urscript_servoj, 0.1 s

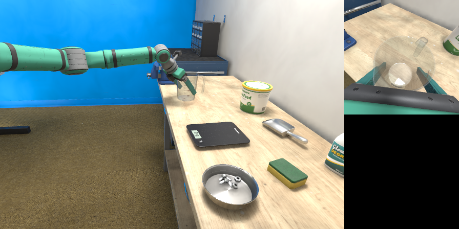R joints -67 75 76 59 -56 -56 157, 788 564 62, 56 31 -77, 49 -87 0, 109. Camera 532 -535 454, 14 89 -44, 99 -14 3
servoj([-1.1676, 1.3146, 1.3300, 1.0334, -0.9748, -0.9850, 2.7412])
rq_move(37)

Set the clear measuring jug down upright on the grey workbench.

servoj([-1.1663, 1.3060, 1.3314, 1.0293, -0.9689, -0.9770, 2.7408])
rq_move(57)
